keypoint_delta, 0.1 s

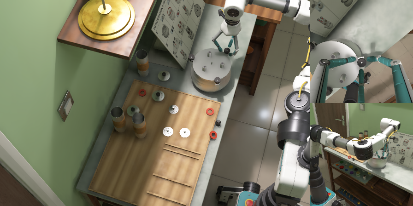R 252 1607 1122, 0 100 -1, 100 0 -2, 38, tips 0 -26 200, 22 13 199, -22 13 200. Base. Camera 1747, -4 88 47, 100 4 0

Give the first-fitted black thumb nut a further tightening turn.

R500504500511501499487501500t500509500i493496500m508496500 B500500500
